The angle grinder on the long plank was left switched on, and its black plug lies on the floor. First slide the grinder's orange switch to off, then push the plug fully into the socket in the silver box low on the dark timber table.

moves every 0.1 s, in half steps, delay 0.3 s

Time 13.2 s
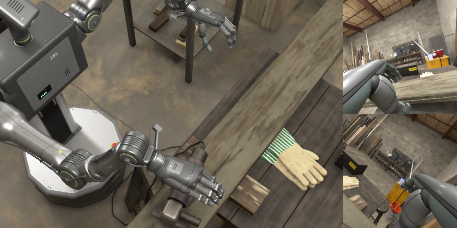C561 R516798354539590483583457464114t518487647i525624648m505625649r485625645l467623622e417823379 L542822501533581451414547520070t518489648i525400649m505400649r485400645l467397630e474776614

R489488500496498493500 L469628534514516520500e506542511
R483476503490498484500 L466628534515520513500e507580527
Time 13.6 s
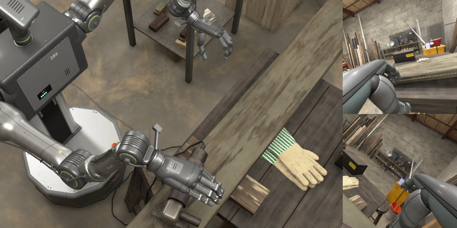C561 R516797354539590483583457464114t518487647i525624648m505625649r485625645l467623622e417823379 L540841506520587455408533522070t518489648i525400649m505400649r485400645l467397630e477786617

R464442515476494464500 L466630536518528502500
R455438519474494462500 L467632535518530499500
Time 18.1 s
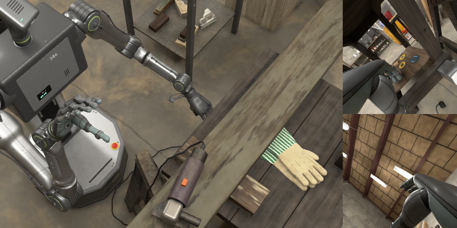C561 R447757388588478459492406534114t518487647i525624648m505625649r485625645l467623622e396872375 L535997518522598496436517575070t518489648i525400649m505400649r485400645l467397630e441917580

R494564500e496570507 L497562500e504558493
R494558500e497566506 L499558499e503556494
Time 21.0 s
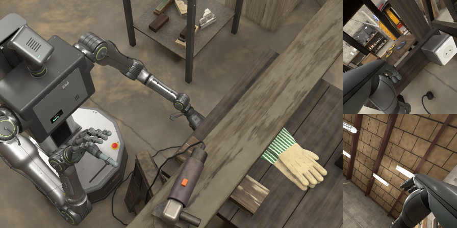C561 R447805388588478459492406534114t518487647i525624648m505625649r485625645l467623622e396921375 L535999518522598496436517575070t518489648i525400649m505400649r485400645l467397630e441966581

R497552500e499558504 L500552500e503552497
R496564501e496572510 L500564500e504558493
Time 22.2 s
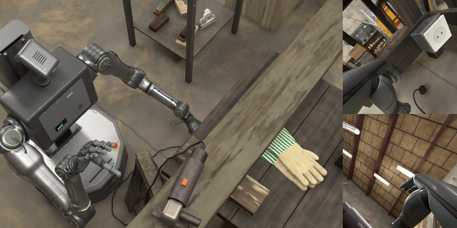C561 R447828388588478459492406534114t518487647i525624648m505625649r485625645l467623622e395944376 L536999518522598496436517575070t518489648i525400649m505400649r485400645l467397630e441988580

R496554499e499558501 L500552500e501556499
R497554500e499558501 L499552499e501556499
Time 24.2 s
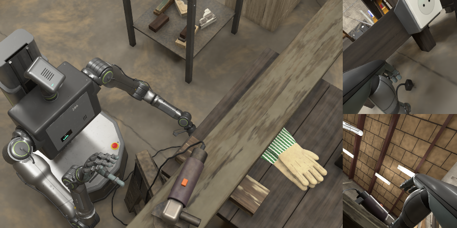C561 R447853388588478459492406534114t518487647i525624648m505625649r485625645l467623622e396969375 L538999514517598487439521576070t518489648i525400649m505400649r485400645l467397630e446999576

L526536469508506523500t500497500i500504500m500505500r500504500l500504500
L521530476517504523500t500499500i500503500m500505500r500504500l500504500
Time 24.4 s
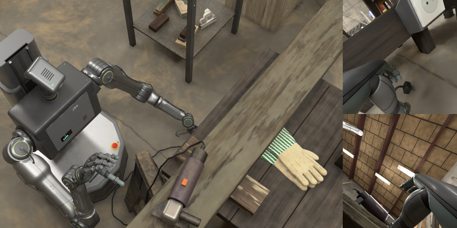C561 R447853388588478459492406534114t518487647i525624648m505625649r485625645l467623622e396969375 L539999512514598483440522577069t518488648i525402649m505401649r485400645l468398630e452999572

L516526482522502520500t500491499i500505500m500502500r500505500l500506500
L511520486521500516500t500501500i500501500m500501500r500501500l500499500
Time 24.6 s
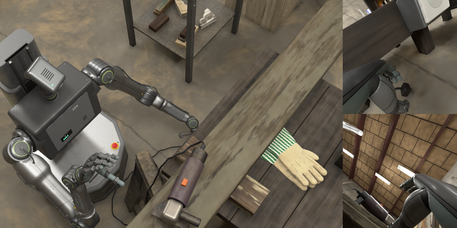C561 R447853388588478459492406534114t518487647i525624648m505625649r485625645l467623622e396969375 L542999508506598480441520579061t518483648i525405649m505403649r485403645l468400630e459999565

L507512490518500513500t500499500i500502500m500503500r500502500l500501500
L504506493t501488498i500507499m500505499l500501500
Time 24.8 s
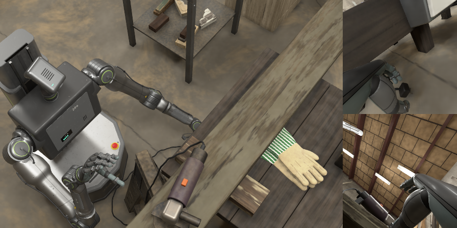C561 R447853388588478459492406534114t518487647i525624648m505625649r485625645l467623622e396969375 L544999506500599485441512580057t518482648i525407649m505406649r485406645l468404630e465999558

Lt500499500i500501500m500501500r500501500l500499500
Lm500501500r500501500l500501500
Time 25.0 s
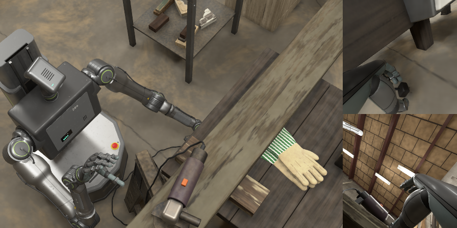C561 R447853388588478459492406534114t518487647i525624648m505625649r485625645l467623622e396969375 L544999505495599490441505581054t518479648i525408649m505406649r485407645l467404630e469999552

L500496500t499503501i500499500r500501500l500500499
Lt500496500i500505500m500505500r500505500l500505500
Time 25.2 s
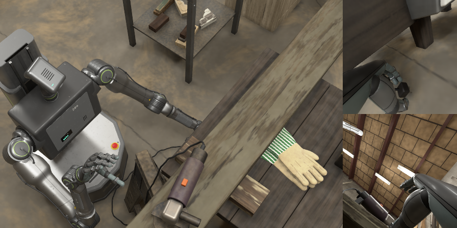C561 R447853388588478459492406534114t518487647i525624648m505625649r485625645l467623622e396969375 L545999505493600494441501581045t518474647i525412649m505410649r485408645l467405630e472999549

Lt500491500i500509500m500508500r500508500l500507500
Lt500489500i500511500m500510500r500510500l500510500
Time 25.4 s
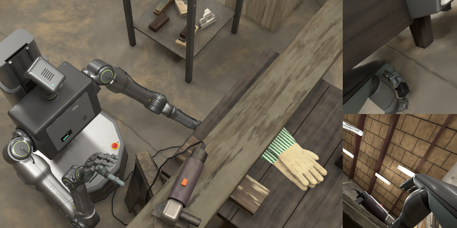C561 R447853388588478459492406534114t518487647i525624648m505625649r485625645l467623622e396969375 L545999505492600494441500581049t518476647i525410649m505409649r485408645l467404630e472999548

Lt500491500i500510500m500511500r500511500l500511500
Lt501492498i500504499m500502499r500506500
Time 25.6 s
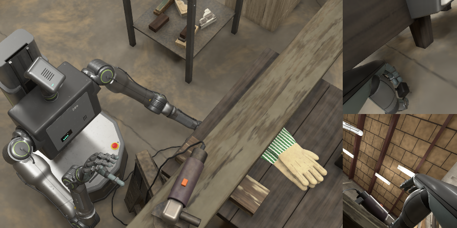C561 R447853388588478459492406534114t518487647i525624648m505625649r485625645l467623622e396969375 L545999505492600494441500581047t518476648i525412649m505411649r485410645l467406630e472999548

Lt502475491i500512496m500505497
Lt505458481i499520492m500509495
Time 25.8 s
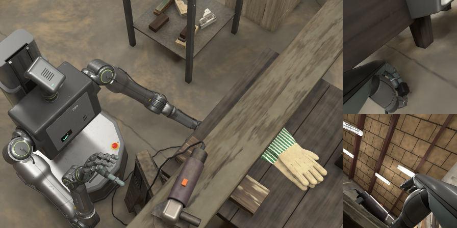C561 R447853388588478459492406534114t518487647i525624648m505625649r485625645l467623622e396969375 L545999505492600494441500581034t518470648i525418649m505417649r485416645l467412630e472999548

Lt505456479i499525491m500512495
Lt505458481i499528490m500515495r500501500l500501500
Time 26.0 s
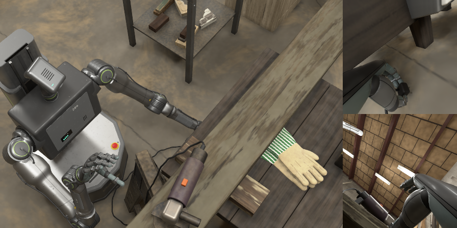C561 R447853388588478459492406534114t518487647i525624648m505625649r485625645l467623622e396969375 L545999505493600494441500581030t518469648i525421649m505420649r485422645l467419630e472999548

Li499529490m501516495r500502500l500502500
hold
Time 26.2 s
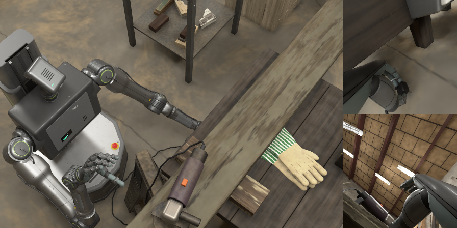C561 R447853388588478459492406534114t518487647i525624648m505625649r485625645l467623622e396969375 L545999505493600494441500581028t518464646i525419649m505418648r485422645l467420630e472999548

hold
L494494503500502497500
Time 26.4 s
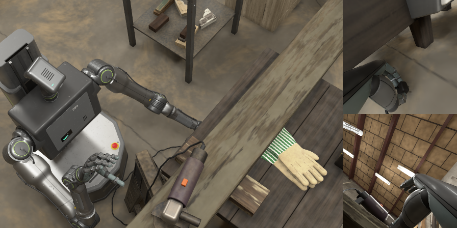C561 R447853388588478459492406534114t518487647i525624648m505625649r485625645l467623622e396969375 L545999505493600494441500581027t519463646i525418649m504418649r485423645l467420630e472999548

L489490508499504493500
L479484515497508486500t504460481
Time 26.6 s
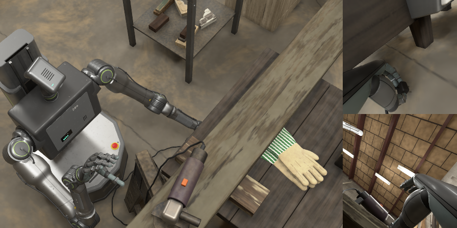C561 R447853388588478459492406534114t518487647i525624648m505625649r485625645l467623622e396969375 L545999505493600494441500581027t519463647i525418649m505418649r485424645l467421630e472999548

L473478521496510479500
L466474522497514472500
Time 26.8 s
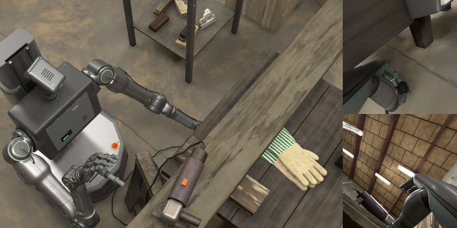C561 R447853388588478459492406534114t518487647i525624648m505625649r485625645l467623622e396969375 L545999505493600494441500581027t519463647i524418649m505418649r485424645l467422630e472999549

L463474522500514466500t504461482
L463476519503512460500
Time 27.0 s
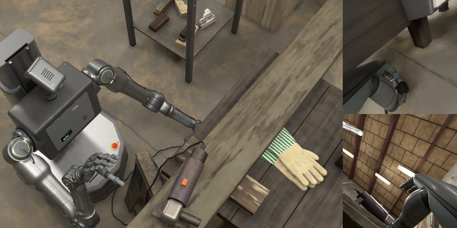C561 R447853388588478459492406534114t518487647i525624648m505625649r485625645l467623622e396969375 L544999506495600494443502582027t519464647i524418649m505418649r485424645l467422630e469999552

L466478517506508455500
L470478515509506452500
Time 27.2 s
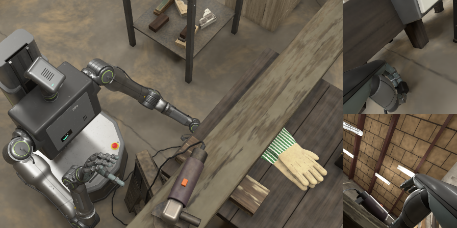C561 R447853388588478459492406534114t518487647i525624648m505625649r485625645l467623622e396969375 L541999508504600493447508584027t518463646i524418649m505418649r485424645l467422630e463999559

L470478515509502452500
L469480514510500451500
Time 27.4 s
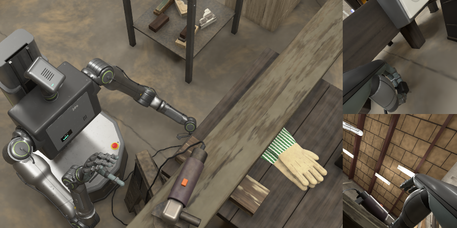C561 R447853388588478459492406534114t518487647i525624648m505625649r485625645l467623622e396969375 L539999510515599494451513586027t518463646i524419649m505418649r485424645l467422630e456999565

L469480514510498451500
L469480514510498451500
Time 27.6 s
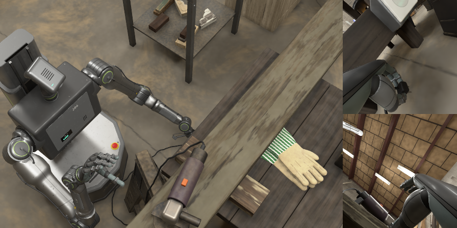C561 R447853388588478459492406534114t518487647i525624648m505625649r485625645l467623622e396969375 L537999511528596496454517587027t518463646i524419649m505418649r485424645l467422630e448999569

L470478515512498452500
L474482511509498460500
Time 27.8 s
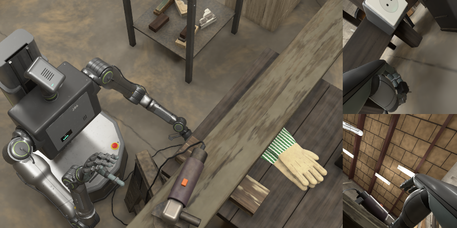C561 R447853388588478459492406534114t518487647i525624648m505625649r485625645l467623622e396969375 L535999512541591499456520588027t518463646i524419649m505418649r485424645l467422630e441999572

L480484508509498469500t504462483i500528490
L486488506507496476500
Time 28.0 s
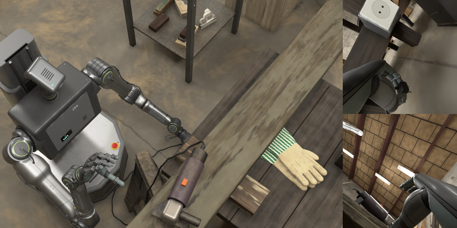C561 R447853388588478459492406534114t518487647i525624648m505625649r485625645l467623622e396969375 L533999514553585502459523588027t518463646i524419649m505418649r485424645l467422630e434999573

L487490507506496480500
L486490506506498480500
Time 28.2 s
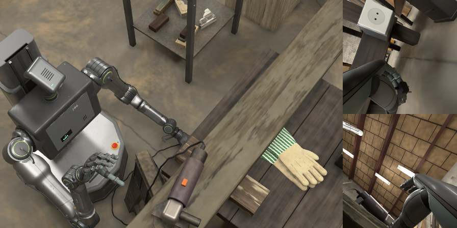C561 R447853388588478459492406534114t518487647i525624648m505625649r485625645l467623622e396969375 L532999515562579505461525589027t518463646i525419649m505418649r485424645l467422630e428999574

L482484501506500475500
L477476500509500463500t504462484i497527491
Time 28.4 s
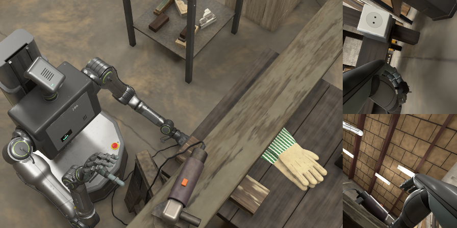C561 R447853388588478459492406534114t518487647i525624648m505625649r485625645l467623622e396969375 L531999515567574507462526589027t518464647i527419649m505418649r485424645l467422630e425999573

L472472497510502456500
L468468493512504452500
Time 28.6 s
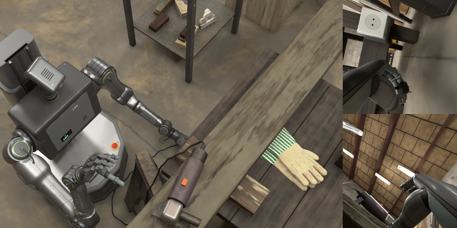C561 R447853388588478459492406534114t518487647i525624648m505625649r485625645l467623622e396969375 L530999516570571509463526589027t518464647i527419649m506418649r485424645l467422630e422999573

L468466490512506452500t504463484i499526491
L468466490515508452500t504464484m500514494
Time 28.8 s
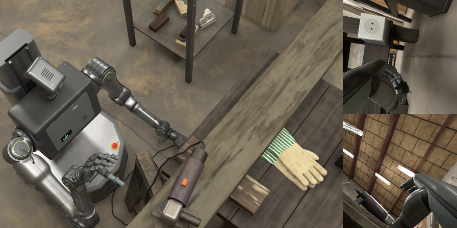C561 R447853388588478459492406534114t518487647i525624648m505625649r485625645l467623622e396969375 L529999516577563510465528589027t518464647i525419649m505418649r485424645l467422630e419999572

L469466491515510452500t503464485i500525491m500514495
L470466490516512453500
